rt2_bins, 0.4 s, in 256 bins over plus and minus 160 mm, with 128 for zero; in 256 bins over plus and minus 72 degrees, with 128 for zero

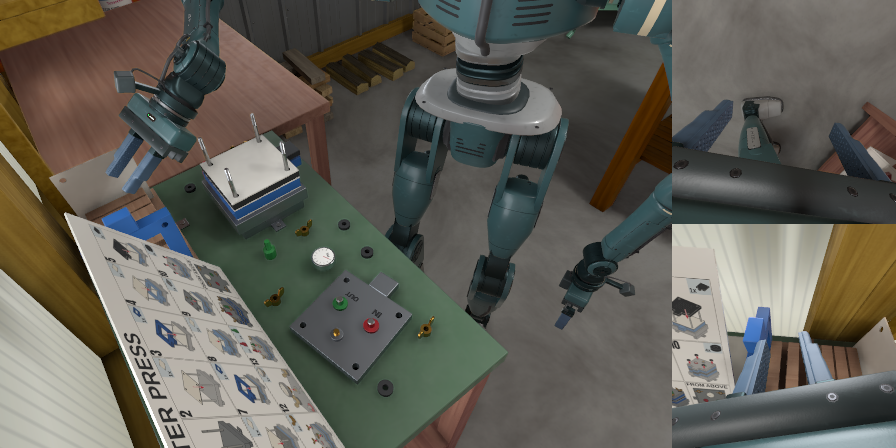R 569 -428 1077, 76 -34 -55, -25 -94 23, 34. L 97 328 495, -1 -1 -100, 99 -17 -1, 110. Camera 853 134 1533, -55 -35 -75, -46 88 -7

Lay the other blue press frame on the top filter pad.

0 139 148 127 146 136 113 177 128 128 128 128 128 128 0
